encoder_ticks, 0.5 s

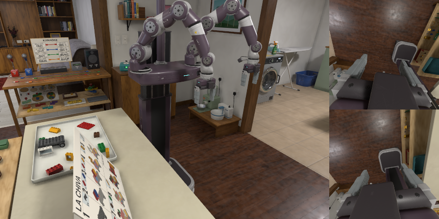R joints -42 32 17 104 0 27 42, 344 68 239, 0 0 -100, 0 -100 0, 94. L joints 46 23 19 108 0 30 -46, 308 449 277, 0 0 -100, 0 -100 0, 94. Torso joints 835. Base. Camera 1192 -639 662, -80 43 -41, 47 88 1
1569,2415,2245,3227,2048,2354,2526,94,2574,2308,2267,3279,2047,2387,1522,94,835,0,0,2048

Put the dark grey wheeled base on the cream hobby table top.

1569,2409,2241,3231,2048,2359,2526,94,2574,2300,2266,3281,2048,2393,1522,94,782,0,0,2048
